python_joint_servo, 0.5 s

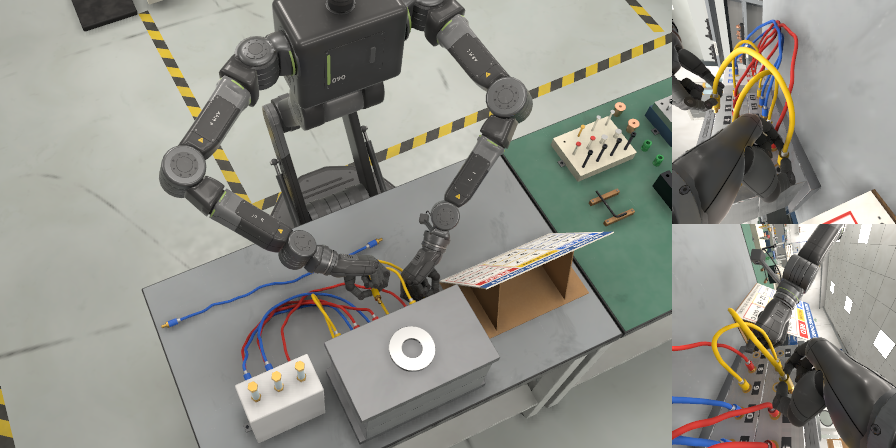R joints 88 55 -109 95 -16 11 50, 572 -170 159, 71 19 -68, -1 97 26, 4, tips 18 33 106, 18 59 108, 6 45 63, -10 43 56, -22 42 51. L joints 87 12 -121 75 20 -13 24, 599 -51 59, 70 0 -71, 1 100 0, 4, tips 18 -33 107, 18 -59 109, 6 -46 62, -10 -43 56, -22 -42 51. Torso joints 339. Base. Camera 1173 -534 1745, -45 19 -87, 41 91 -1
right.servo_j([1.537, 0.956, -1.897, 1.655, -0.285, 0.192, 0.881])
right.gripper.move(0.004)
right.move_thumb(0.018, 0.033, 0.106)
right.move_index(0.018, 0.059, 0.108)
right.move_middle(0.006, 0.045, 0.063)
right.move_ring(-0.010, 0.043, 0.056)
right.move_little(-0.022, 0.042, 0.051)
left.servo_j([1.518, 0.211, -2.117, 1.315, 0.356, -0.234, 0.422])
left.gripper.move(0.004)
left.move_thumb(0.018, -0.033, 0.107)
left.move_index(0.018, -0.059, 0.109)
left.move_middle(0.006, -0.046, 0.062)
left.move_ring(-0.010, -0.043, 0.056)
left.move_little(-0.022, -0.042, 0.051)
torso.move(0.339)
base.move(0.000, 0.000, 0.000)

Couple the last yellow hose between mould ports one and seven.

right.gripper.move(0.000)
right.move_thumb(0.019, 0.039, 0.104)
right.move_index(0.019, 0.050, 0.103)
right.move_middle(0.006, 0.044, 0.063)
right.move_little(-0.021, 0.041, 0.052)
left.servo_j([1.546, 0.163, -2.179, 1.217, 0.418, -0.135, 0.426])
left.gripper.move(0.000)
left.move_thumb(0.018, -0.040, 0.104)
left.move_index(0.020, -0.052, 0.105)
left.move_middle(0.006, -0.045, 0.062)
left.move_ring(-0.010, -0.042, 0.056)
